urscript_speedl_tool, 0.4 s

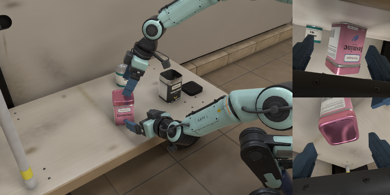R -65 527 796, -41 91 -2, 5 0 -100, 94. L -17 637 735, -53 41 74, -81 0 -59, 94. Camera 942, 0 59 81, 100 0 0

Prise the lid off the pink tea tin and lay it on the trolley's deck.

speedl(in_tool([0.000, -0.002, 0.003, -0.01, -0.02, -0.02]), a=5) # right
rq_move(1) # right
speedl(in_tool([0.000, 0.000, 0.000, 0.00, 0.00, 0.00]), a=5) # left
rq_move(0) # left
